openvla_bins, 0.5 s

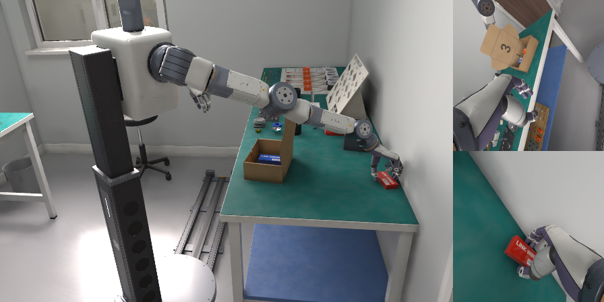R 588 96 1416, 12 96 24, 99 -13 6, 52, tips 15 12 124, 24 82 125, 6 77 126, -10 40 66, -21 39 60. L -111 -200 1770, 26 79 56, -62 -31 72, 36, tips 15 -21 125, 24 -72 126, 6 -73 126, -10 -40 67, -22 -39 60. Base. Camera 764, -6 -90 -44

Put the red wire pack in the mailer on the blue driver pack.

126 134 126 129 126 140 118 128 126 128 128 123 128 128 124 128 128 128 128 128 128 128 128 128 128 128 128 128 97 128 128 128 128 128 128 128 128 128 128 128 128 128 128 128 128 128 128
